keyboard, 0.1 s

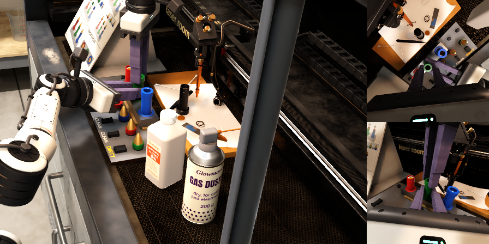R -52 669 1092, 68 32 66, 70 0 -72, 24. L -54 625 1090, 0 100 0, -29 0 -96, 27. Base. Camera 726, 5 57 82, 100 -8 0

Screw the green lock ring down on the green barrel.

R> x13 L> z15
